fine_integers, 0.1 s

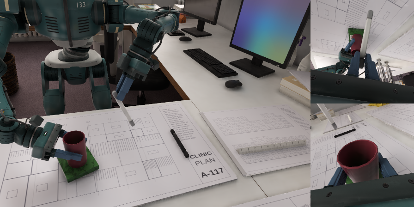R 664 5 80, 25 92 -32, 97 -26 1, 62. L 617 135 230, 26 -48 -84, 96 22 17, 13. Camera 1194 34 597, -78 30 -56, 31 95 8
66435,464,8046,-16608,-12857,-12040,6202,61716,13547,23035,16586,19920,-2904,1285

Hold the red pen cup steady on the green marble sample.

66444,451,8047,-16620,-12872,-12030,5607,62438,9896,24971,14874,20265,-3873,38
